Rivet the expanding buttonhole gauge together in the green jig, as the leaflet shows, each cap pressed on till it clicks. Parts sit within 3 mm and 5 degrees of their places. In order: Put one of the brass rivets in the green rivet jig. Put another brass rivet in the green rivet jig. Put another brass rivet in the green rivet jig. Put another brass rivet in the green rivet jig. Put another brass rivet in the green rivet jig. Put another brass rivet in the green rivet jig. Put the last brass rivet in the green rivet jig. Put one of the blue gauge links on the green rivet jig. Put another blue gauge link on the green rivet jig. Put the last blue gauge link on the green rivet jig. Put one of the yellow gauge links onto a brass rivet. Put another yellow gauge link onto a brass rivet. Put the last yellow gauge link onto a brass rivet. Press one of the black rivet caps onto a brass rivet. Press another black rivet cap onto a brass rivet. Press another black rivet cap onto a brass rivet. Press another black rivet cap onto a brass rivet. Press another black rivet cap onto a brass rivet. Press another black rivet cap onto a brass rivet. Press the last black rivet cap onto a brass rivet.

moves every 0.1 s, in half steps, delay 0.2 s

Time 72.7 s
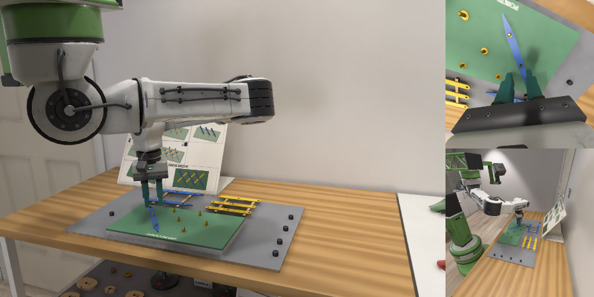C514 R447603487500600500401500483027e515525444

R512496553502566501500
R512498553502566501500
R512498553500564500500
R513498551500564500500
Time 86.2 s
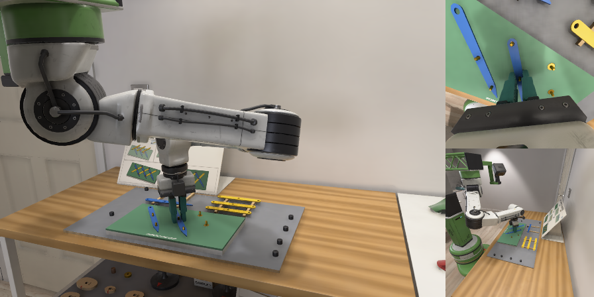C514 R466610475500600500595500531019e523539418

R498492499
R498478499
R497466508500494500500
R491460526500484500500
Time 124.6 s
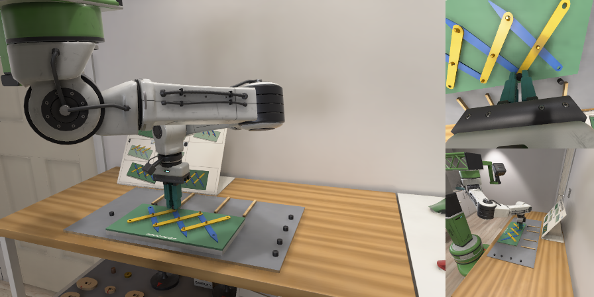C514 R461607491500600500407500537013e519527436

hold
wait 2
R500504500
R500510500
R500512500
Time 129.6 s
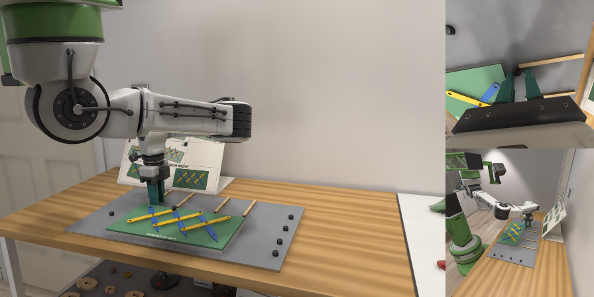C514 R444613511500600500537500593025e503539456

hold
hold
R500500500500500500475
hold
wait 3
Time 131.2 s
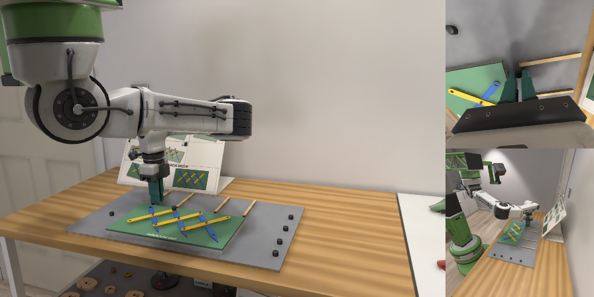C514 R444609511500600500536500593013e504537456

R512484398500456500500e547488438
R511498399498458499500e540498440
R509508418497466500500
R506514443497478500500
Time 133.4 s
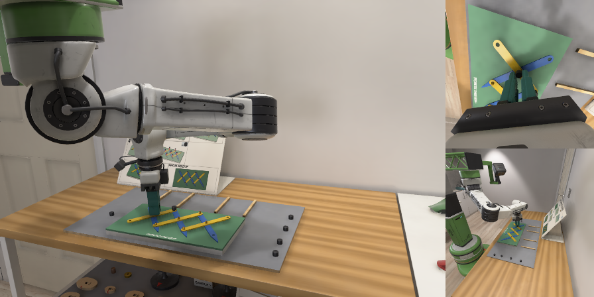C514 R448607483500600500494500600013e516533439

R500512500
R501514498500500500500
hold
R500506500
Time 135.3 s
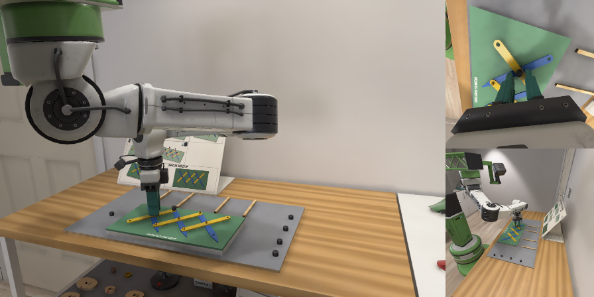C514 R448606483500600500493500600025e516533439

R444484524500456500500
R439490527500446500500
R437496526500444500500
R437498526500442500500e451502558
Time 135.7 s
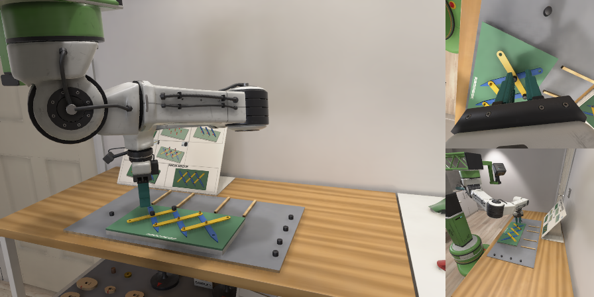C514 R439601487500600500474500596025e511530448

R437500526500442500500
R437502526500444500500
R439506527502444501500
R443512525502448501500
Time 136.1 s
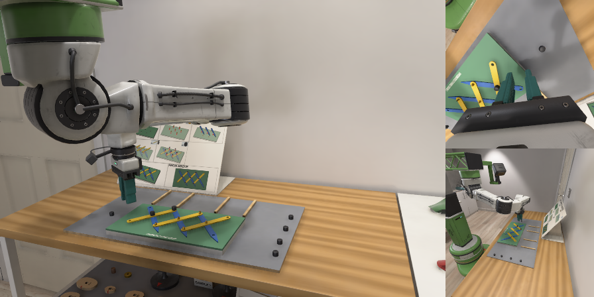C514 R426601492500600499437501578025e501529461

R450518521500452500500
R462522515500462500500
R480524508500474500500
R493520503502486501500
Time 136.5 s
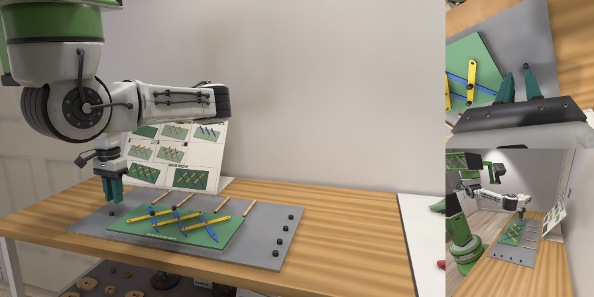C514 R414603497500600500413500549025e490529470

R497514500
hold
R500502500
hold
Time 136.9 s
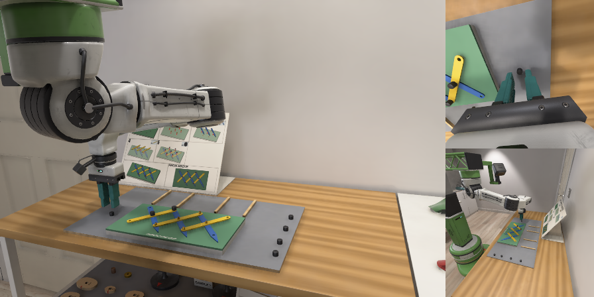C514 R411607498500600500407500537025e488531472

hold
R500512500
R500524500
R500526500
R500520500
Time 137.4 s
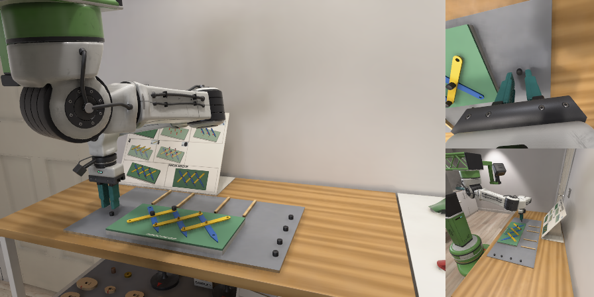C514 R411608499500600500407500537025e488532471

R500514500
R500510500
hold
R500502500
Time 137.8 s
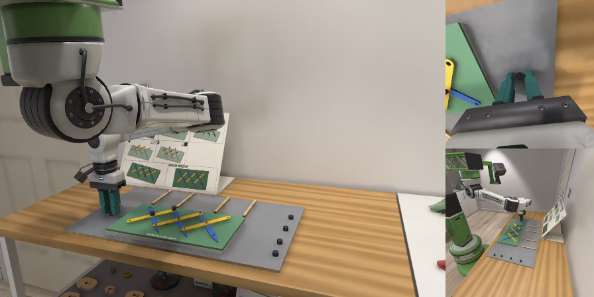C514 R411613499500600500407500537025e487535471

hold
hold
hold
R500498500500500500475
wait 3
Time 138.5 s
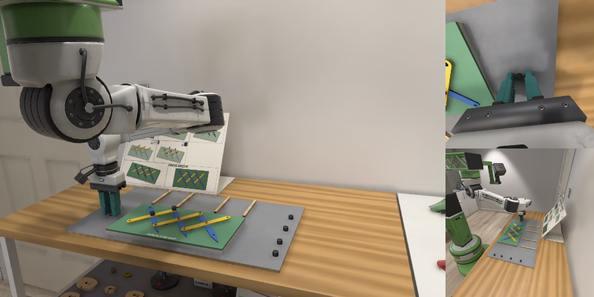C514 R411614499500600500407500537025e487535471

hold
hold
hold
hold
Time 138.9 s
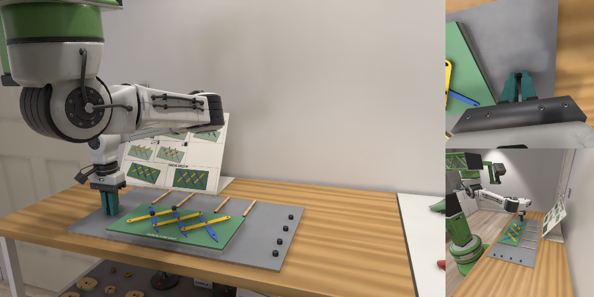C514 R411614499500600500407500537013e487535471

R500492500
R500476500
R503458495
R513442489e519474491
R533444474
R561462450498500499500
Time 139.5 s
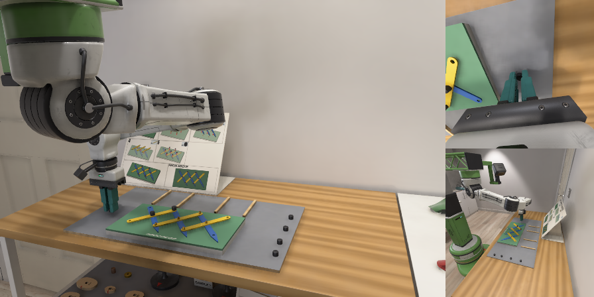C514 R411611499500600500407500537013e488532471

R581480435
R587492430
R587498430
R588500428
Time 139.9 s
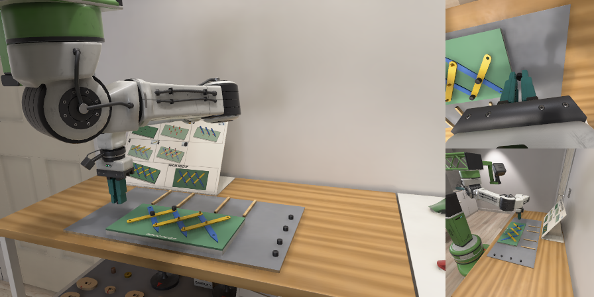C514 R423601490500600500407500537013e499527463

R585502433
R576506439e556494405
R559510451
R542514466
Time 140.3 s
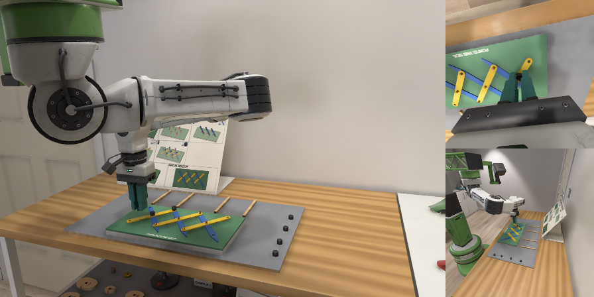C514 R439601477500600500407500537013e515523444

R524514480
R513510489
R505506496
hold
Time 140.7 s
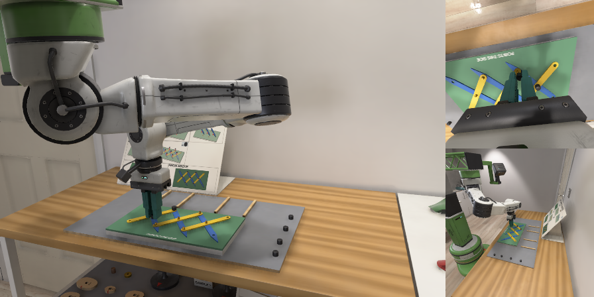C514 R450603468500600500407500537013e521523431

hold
hold
R499506502
R499510502
R500512500
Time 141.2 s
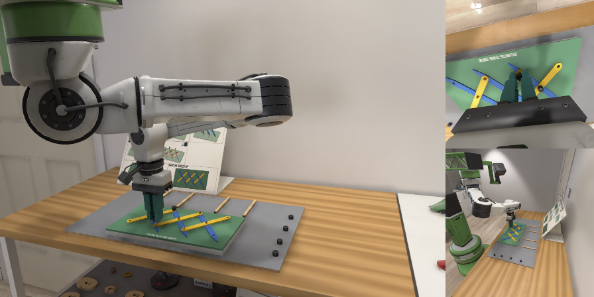C514 R451604468500600500407500537013e522524430

R500510500
R500508500
hold
hold
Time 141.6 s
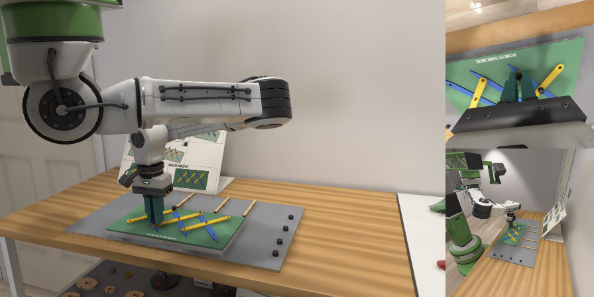C514 R451607468500600500407500537013e521525431

R500500500
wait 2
R500504500
R500510500
R500512500
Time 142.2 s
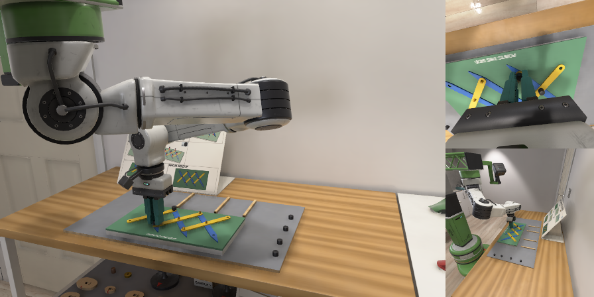C514 R451607468500600500407500537013e521526431

R500514500
R500514500
hold
R500506500
R500500500
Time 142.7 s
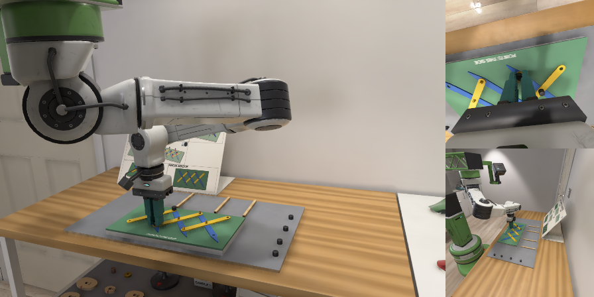C514 R451608468500600500407500537013e521526431

hold
R500500500
hold
hold
R500500500500500500512
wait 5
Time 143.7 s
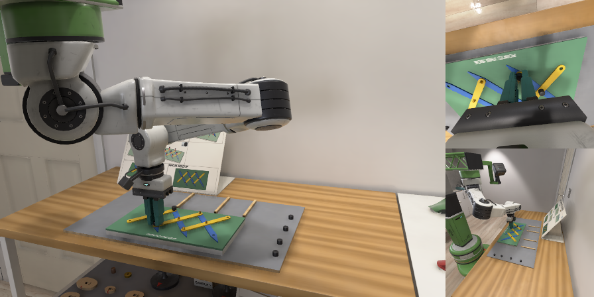C514 R451608468500600500407500537013e521526431

R501492498
R504478498
R517470493
R538468481500502500500
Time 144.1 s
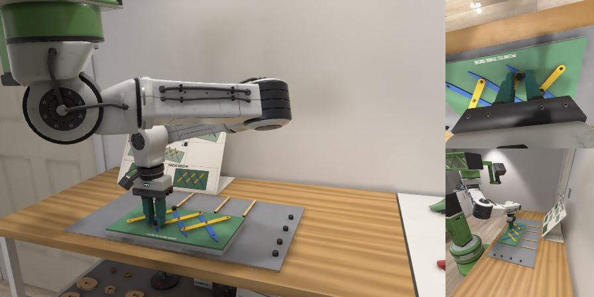C514 R451607468500600500407500537025e521525431

R564476469500504500500e526474415
R582484461500506500500
R592494458500506500500
R595498457500506500500
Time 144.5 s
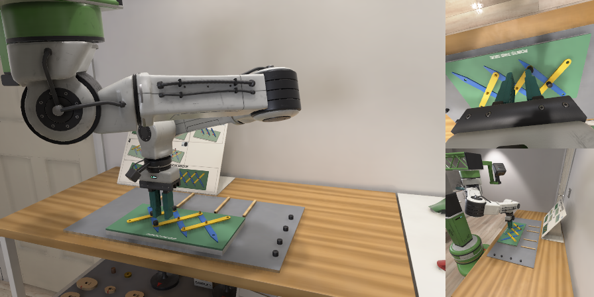C514 R459601464500600500408500539025e525520421

R597500457
R596500456500504500500
R596500456500506500500e492482391
R596500456500506500500e485486403
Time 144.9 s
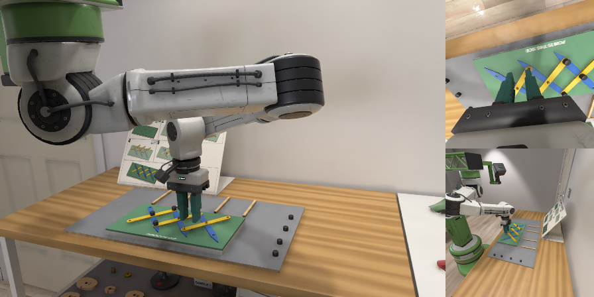C514 R478601456500600500409500542025e528514396

R597500457500506500500e482486411
R596498458500506500500e480488424
R596500455498506499500
R596502455498506499500
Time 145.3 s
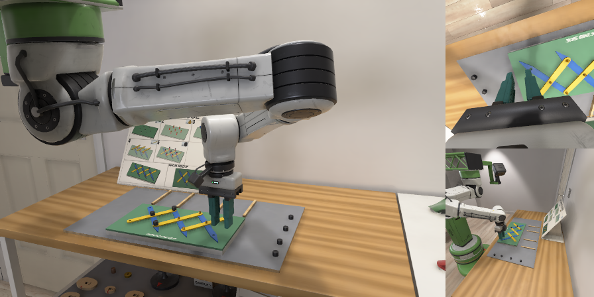C514 R498601447500600500411500546025e526510376

R589508458500506500500
R579514465501506498500
R557522475
R533528484500502500500
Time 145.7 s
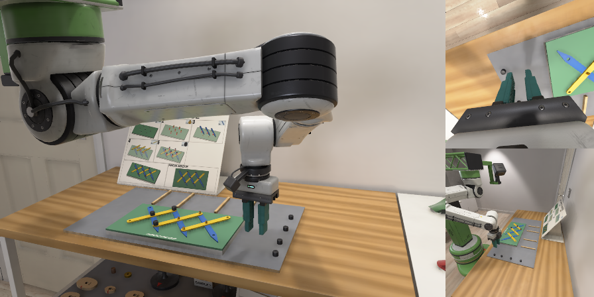C514 R518601438500600500413500549025e522509363

R515528493500502500500
R504518498
hold
R500502500
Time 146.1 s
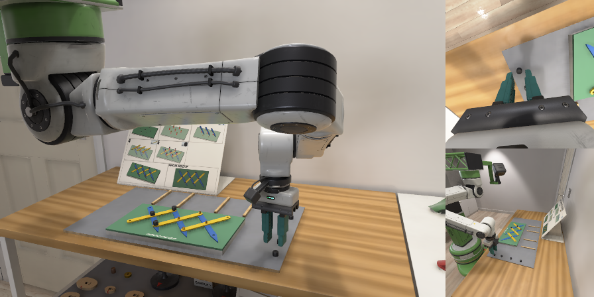C514 R527607434500600500414500551025e521513360

hold
hold
hold
R498510499
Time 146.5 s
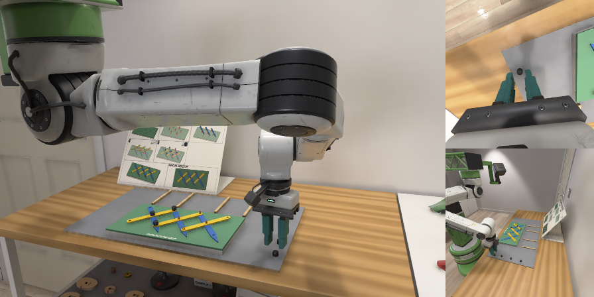C514 R527608435500600500414500551025e521513360

R498522499
R498526499
R500522500
R500516500
R500510500
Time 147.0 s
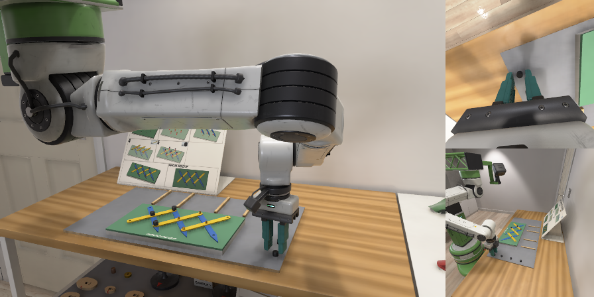C514 R526611434500600500414500551025e522515361

R500504500
hold
hold
R500500500500500500475
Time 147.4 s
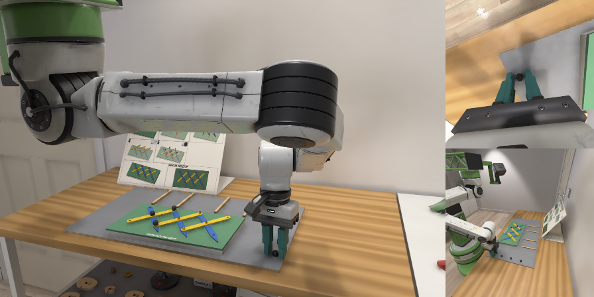C514 R527614434500600500414500551025e522517361

hold
hold
hold
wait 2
R500496500
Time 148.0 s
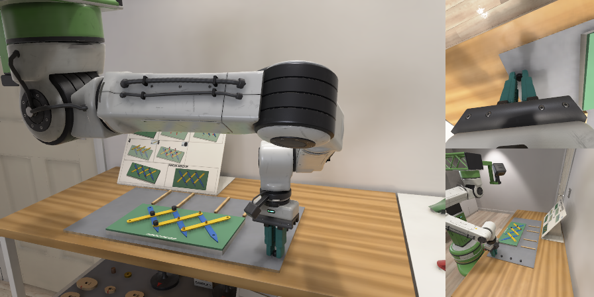C514 R527614434500600500414500551013e522517361

R500484500
R497468500
R489450505
R477440511
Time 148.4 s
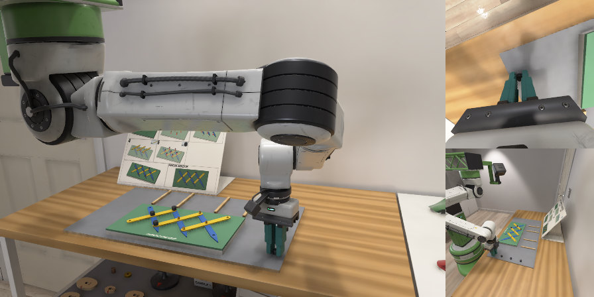C514 R527612434500600500414500551013e522516361

R446450523e503472512
R419470538e512490535
R400488547
R397496547
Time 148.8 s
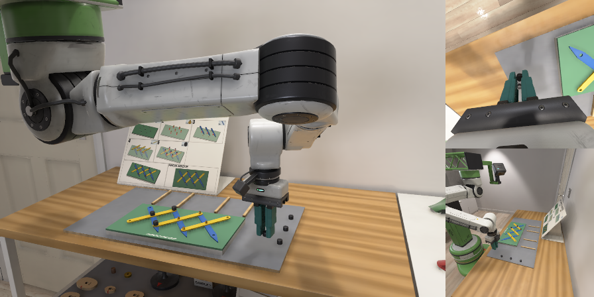C514 R519601438500600500414500551013e522509362

R397498547
R399500548
R397500547
R399500545
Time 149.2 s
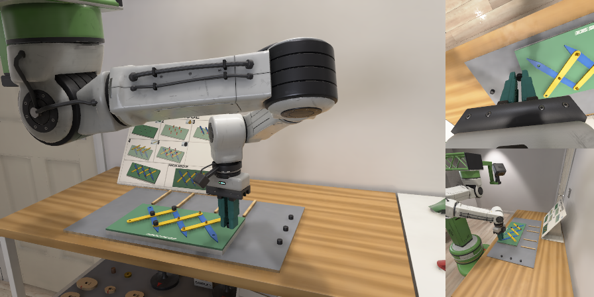C514 R498601448500600500414500551013e526510375

R408504542e508528599
R423506536e502534587
R441512527e499528566
R460514518
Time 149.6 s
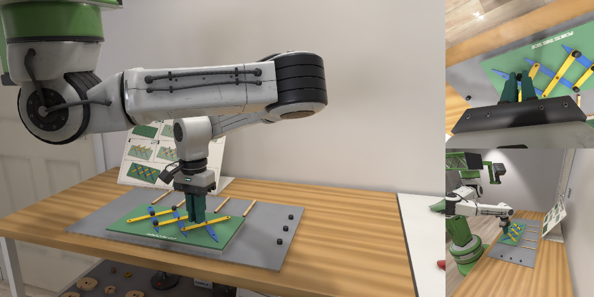C514 R478601456500600500414500551013e528514395

R479512509
R492510504
hold
R500500500
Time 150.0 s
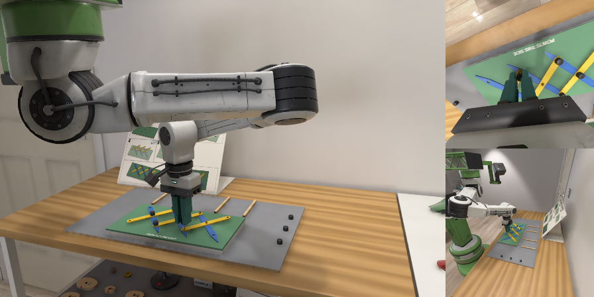C514 R471604460500600500414500551013e528518406

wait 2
R500504500
R500510500
R500512500
R500510500
